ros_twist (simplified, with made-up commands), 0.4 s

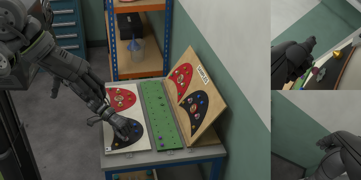R 365 -390 546, 0 0 -100, 100 0 0, 81, tips 13 -10 103, 18 89 104, 3 90 105, -11 90 102, -24 88 86. L 420 0 10, 51 -24 -83, -58 61 -54, 0, tips 45 -84 66, 19 -40 48, 4 -39 48, -10 -38 47, -25 -38 46. Base. Camera 517 -872 923, -5 80 -60, 100 5 -2

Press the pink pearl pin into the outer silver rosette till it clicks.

right_twist: {linear: {x: 0.000, y: 0.000, z: 0.000}, angular: {x: 0.00, y: 0.00, z: 0.00}}
right_gripper: {position: 0.081}
right_thumb: {thumb_x: 0.000, thumb_y: 0.000, thumb_z: 0.000}
right_index: {index_x: 0.000, index_y: 0.000, index_z: 0.000}
right_middle: {middle_x: 0.000, middle_y: 0.000, middle_z: 0.000}
right_ring: {ring_x: 0.000, ring_y: 0.000, ring_z: 0.000}
right_little: {little_x: 0.000, little_y: 0.000, little_z: 0.000}
left_twist: {linear: {x: -0.001, y: 0.000, z: -0.011}, angular: {x: 0.00, y: 0.00, z: 0.00}}
left_gripper: {position: 0.000}
left_thumb: {thumb_x: 0.000, thumb_y: 0.000, thumb_z: 0.000}
left_index: {index_x: 0.000, index_y: 0.000, index_z: 0.000}
left_middle: {middle_x: 0.000, middle_y: 0.001, middle_z: -0.005}
left_ring: {ring_x: 0.000, ring_y: 0.001, ring_z: -0.002}
left_little: {little_x: 0.000, little_y: 0.000, little_z: -0.002}
cmd_vel: {linear: {x: 0.000, y: 0.000}, angular: {z: 0.000}}
